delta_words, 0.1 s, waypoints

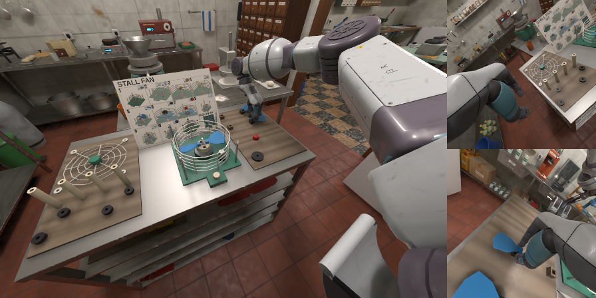R 158 447 704, -1 100 0, 42 0 -91, 8, tips 21 38 153, 23 79 155, 9 55 93. L -620 213 68, 0 100 1, 19 1 -98, 18, tips 21 -31 153, 23 -84 155, 9 -54 93. Base. Head -33 45. Camera 497, 0 70 71, 100 0 0

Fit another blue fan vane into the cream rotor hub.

R right 0 close 8t500504500i501491500m500499500 L right 0 tipaway 0 open 1t500500500i500500500m500500500 B500500500 E501500
